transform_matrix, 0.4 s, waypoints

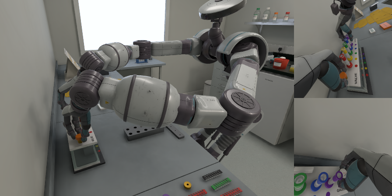R 943 194 148, 1 -1 -100, 97 -25 1, 34, tips 21 30 153, 34 85 155, 9 84 155. L 864 436 148, 2 -1 -100, -71 70 -2, 23, tips 22 -37 153, 34 -79 154, 9 -81 154. Base. Camera 704 1021 544, -15 -90 -40, -99 16 1
right matrix: 0.247 0.969 0.014 0.943 0.969 -0.247 -0.005 0.194 -0.002 0.015 -1.000 0.148; gripper: 0.034; thumb: 0.021 0.030 0.153; index: 0.034 0.085 0.155; middle: 0.009 0.084 0.155
left matrix: -0.699 -0.715 0.016 0.864 -0.715 0.699 -0.012 0.436 -0.003 -0.020 -1.000 0.148; gripper: 0.023; thumb: 0.022 -0.037 0.153; index: 0.034 -0.079 0.154; middle: 0.009 -0.081 0.154
base: 0.000 0.000 0.000

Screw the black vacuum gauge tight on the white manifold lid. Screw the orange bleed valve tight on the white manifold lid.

right matrix: 0.247 0.969 0.012 0.943 0.969 -0.247 -0.006 0.194 -0.003 0.013 -1.000 0.147; gripper: 0.043; thumb: 0.021 0.024 0.153; index: 0.034 0.090 0.155; middle: 0.009 0.088 0.154
left matrix: -0.699 -0.714 0.016 0.864 -0.715 0.699 -0.013 0.435 -0.002 -0.021 -1.000 0.148; gripper: 0.030; thumb: 0.022 -0.033 0.153; index: 0.034 -0.083 0.154; middle: 0.009 -0.085 0.154
